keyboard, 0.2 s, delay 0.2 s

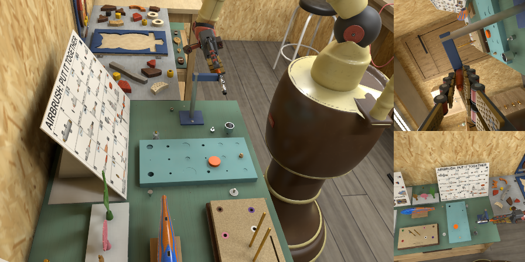R 117 542 883, 14 0 -99, 32 95 5, 13. Base. Camera 713, 7 68 73, 100 -10 0

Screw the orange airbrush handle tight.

> i2 l12 z15
